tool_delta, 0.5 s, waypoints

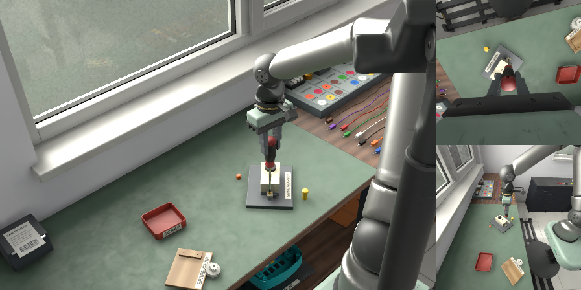R 89 829 1052, 1 100 -2, -83 0 -56, 28. Base. Camera 1026, -3 61 79, 100 6 0

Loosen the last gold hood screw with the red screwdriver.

R500500488500499499491 B500500500
